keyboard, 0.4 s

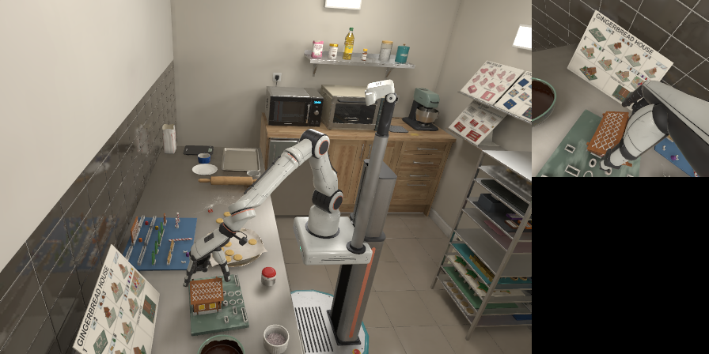R -157 943 971, 3 99 -12, -97 0 -23, 89, tips 21 -9 177, 21 142 178, 9 62 105, -14 58 92, -30 56 83. Base. Camera 1100, 3 46 89, 100 -6 0

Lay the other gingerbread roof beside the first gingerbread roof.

> a37 r19 w42 k3 e10 ring 0 -1 1 little 0 0 1
